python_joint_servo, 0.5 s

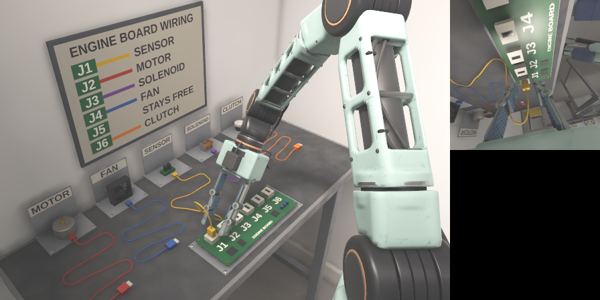R joints 59 40 17 108 22 56 -138, 394 -178 60, 11 57 -81, -98 21 1, 40. Torso joints 326. Camera 68 354 694, 41 -71 -57, -87 -49 -1
arm.servo_j([1.036, 0.700, 0.304, 1.880, 0.389, 0.979, -2.406])
arm.gripper.move(0.040)
torso.move(0.326)

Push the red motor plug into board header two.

arm.servo_j([1.025, 0.436, 0.315, 2.001, 0.380, 0.917, -2.353])
